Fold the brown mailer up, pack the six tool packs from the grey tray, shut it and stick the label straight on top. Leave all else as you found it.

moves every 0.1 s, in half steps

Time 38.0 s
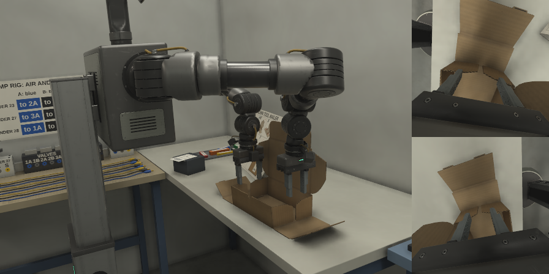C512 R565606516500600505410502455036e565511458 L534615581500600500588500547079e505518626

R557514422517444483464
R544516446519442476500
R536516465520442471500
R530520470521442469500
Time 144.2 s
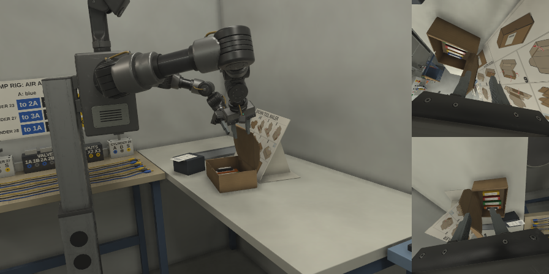C512 R531573592509585552405523479042e520493499 L528590692533567434589502546042e443520735

R544532472528510508500
R546540493525516515500
R546544509525518521500
R547548516522518523500
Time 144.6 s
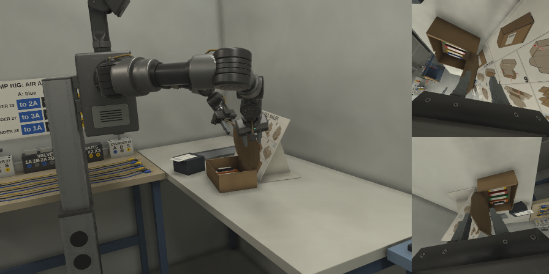C512 R540581591505575566401513493042e517507489 L528590692533567434589502546042e443520735

R548548518522518523500
R541542515519516520500
R533534512514514517500
R518516509508508509500
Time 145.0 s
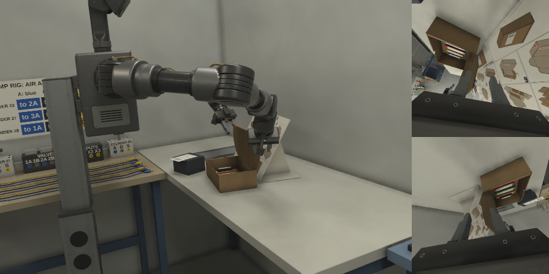C512 R549589593503568574400499505042e517517491 L528590692533567434589502546042e443520735

hold
hold
hold
hold
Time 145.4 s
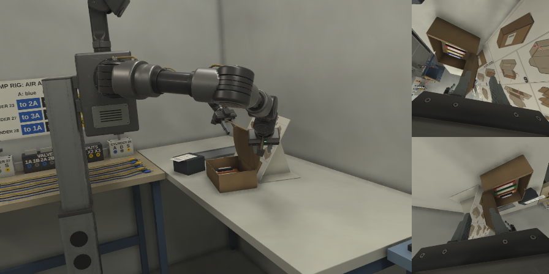C512 R549589594503567574400499505042e517518491 L528590692533567434589502546042e443520735

R495500512502500496500 L499500486502500496500
R489500527502500493500 L499500470502500493500
R484500547e512500527 L502498452501500494500
R483500555500500497460 L507498445500502497460
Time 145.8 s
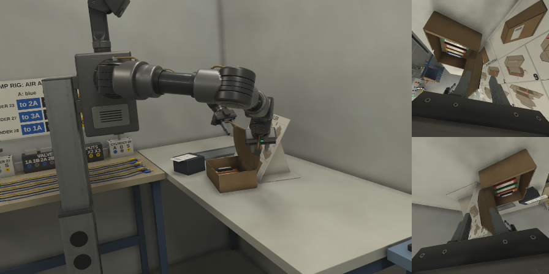C512 R546589600505566575400502505042e519519494 L528589684535567434589498546042e442521735

R483500540500490500460 L500500459500510500460
R483500514500488500460 L491500479500512500460e511490494
R482500500500514500472 L483502488500486500500e470502517
R473500502500546500500 L477502485500454500500e433522535
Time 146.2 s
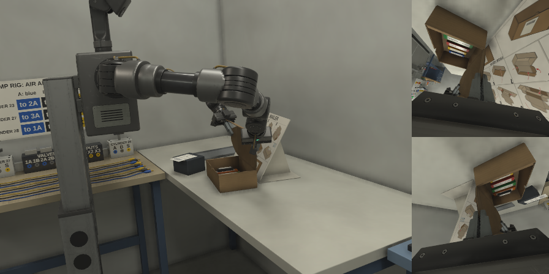C512 R543590604508567574400502509003e520519497 L527590680538567436587498549003e442521735

R468500505502570499500 L473502483499430498500e424532537
R470500511503580500500 L476502481499422498500
R474502516501580502500 L481500477497420500500
R478502518500576503500 L487500477496424501500
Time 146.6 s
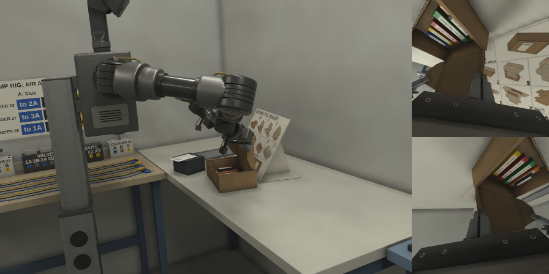C512 R537590606547566559421502561002e520525501 L522590676567566466547498588003e430527740

R484502516501560502500e527506612 L492500481497440500500
R490504513500544500500e520510613 L496500485497456500500
R495502512502534499500e511516608 L498500488497466500500
R498500507502520499500e504512571 L499500493499480498500
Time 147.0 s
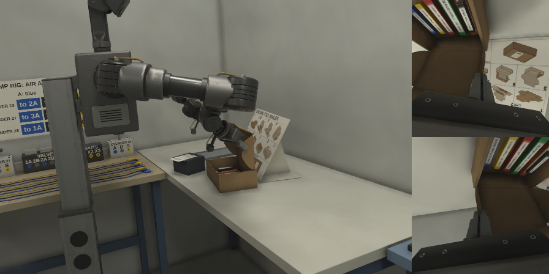C512 R534590608562565543443501582002e525526524 L521590672575565487518499598003e435531737

R501500504500508500533 L500500497500494500534
hold
hold
hold
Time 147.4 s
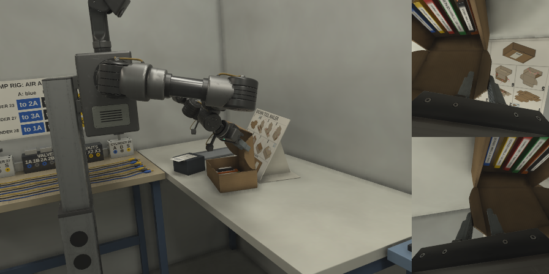C512 R535590608563566542444501583036e525527528 L521590672574566488517499598037e436531737

hold
hold
R499500496499496498518 L498498504502504499517
R507496476493480498500e496486426 L498494523508520501500
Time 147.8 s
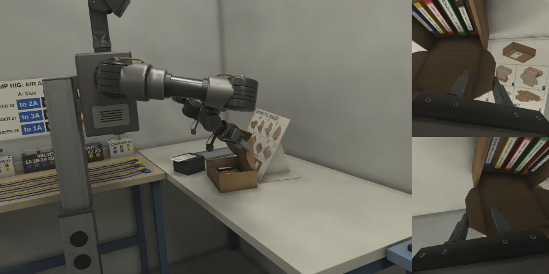C512 R535590608562566542442502581054e525527527 L521590673574566486520498598054e435531737

R514492457485462497500e486480379 L497490544515536503500
R521486444479450494500e478476363 L497488557521548503500
R523484437478442492500 L495488563524558504500
R526484437476436493500 L497488569527562504500
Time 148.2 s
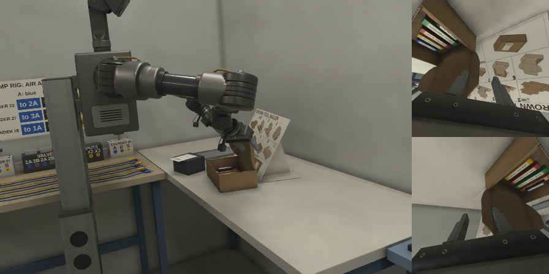C512 R539588596548571552418516555054e521522502 L520587685565571471554484583054e427524742

R530486445476434493500 L502490566527564504500
R536490465476432493500 L518492547525566505500e532458492
R546492496479432494500 L539494520522566505500e571460473
R551496521482434497500 L556494498518564503500e594462457
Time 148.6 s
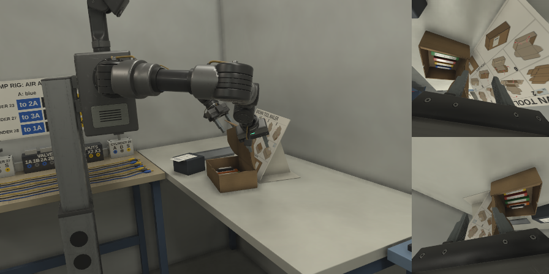C512 R547586592524578557403525507054e518516491 L525586693546578458585475546054e433516741

R550498529483440498500 L559498490517560504500
R536496525489456499500 L545498492513544503500
R516496513494478499500 L519498495506522501500
R500498503499494498500
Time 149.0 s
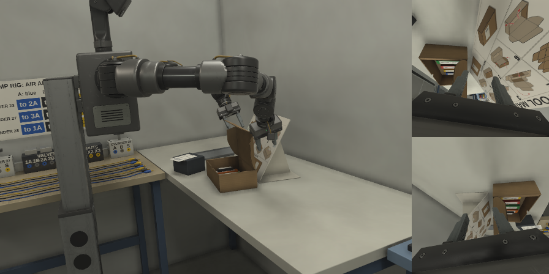C512 R554586596510582556405525480054e522512501 L533586692532582452594474520054e449511732

hold
hold
hold
hold
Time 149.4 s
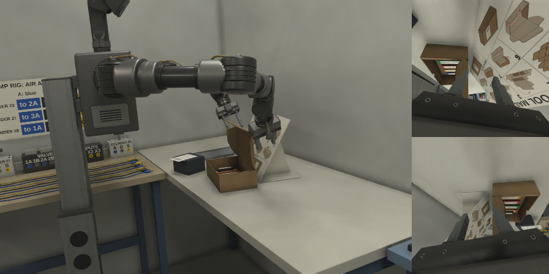C512 R553585596510582557406526480054e522512501 L532585692533582453594474520054e449511732

R503502500 L503502500
R500502500 L502502499
hold
hold
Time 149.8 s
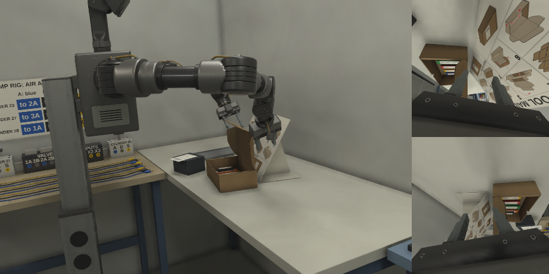C512 R553586596511582557405526480054e522512501 L533586692533582453594474521054e449511731

hold
R494500515 L499500483
R486500527e507492521 L498498466
R479500531e509494524 L492498462
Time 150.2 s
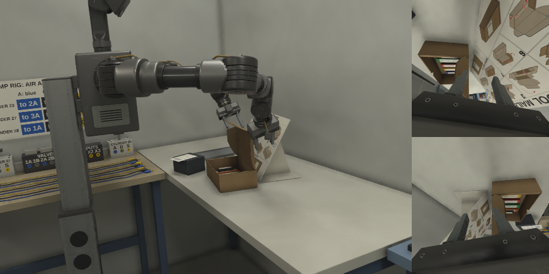C512 R552586599510582557405526480054e523511503 L533586688533582453594474521054e450511731

R477500522 L487500469
R474500519 L484500471
R474498519500498500500 L484500471500502500500
R471502521497494500500 L483502467501506502500
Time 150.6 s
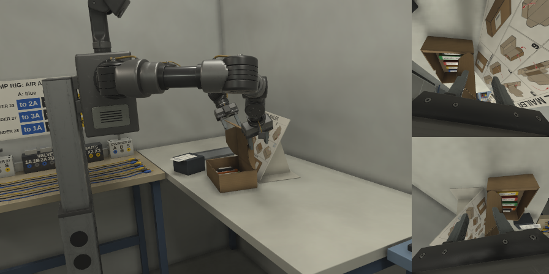C512 R546586603510582556406526479054e523511506 L529586681532582453595474520054e449512732

R470502527497488500500 L484502464504512502500
R471502531496484498500 L485500460504518502500
R471500534494480499500 L489500458504522502500
R476500537494476499500 L493500457506524501500
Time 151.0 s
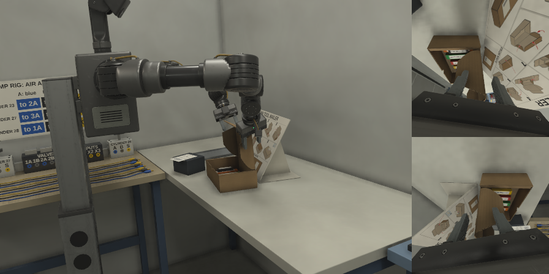C512 R540586610503584554409525466054e525511512 L527586673525584452597474506054e452511729

R481500536494474499500 L495500460506524501500
R488500523 L497500474504516502500
R495498509500494500500
L500498497
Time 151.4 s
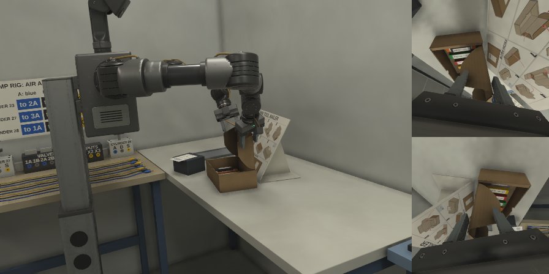C512 R538586614498585552413525457054e526510519 L526586669520585452597475496054e457510726

R500498500500500500500
hold
hold
R501490502500500500494 L503490500500500500494
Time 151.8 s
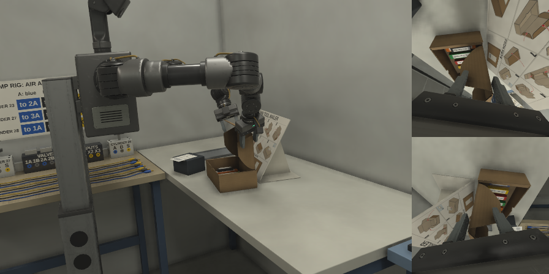C512 R538586613498585552413525457054e526509519 L526586669520585452597475496054e457510725

R503482500500500500480 L504482502500500500480
R504486499 L504486502
R503502497 L501500502
R496514498 L493514501
